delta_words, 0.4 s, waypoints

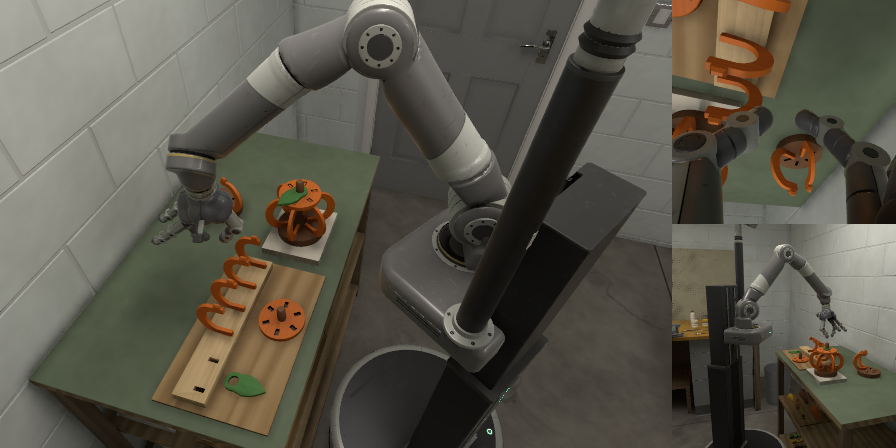R -258 771 694, -6 98 19, -100 -6 1, 21, tips 0 -23 176, 30 122 159, 0 21 178, -30 122 159. Base. Camera 971, 3 72 69, 100 -4 0

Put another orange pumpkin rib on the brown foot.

R right 7 up 1 near 94 tipnear 1 ccw 45 tipright 1 open 1t500500500i500503497m500500500r500504496 B500500500
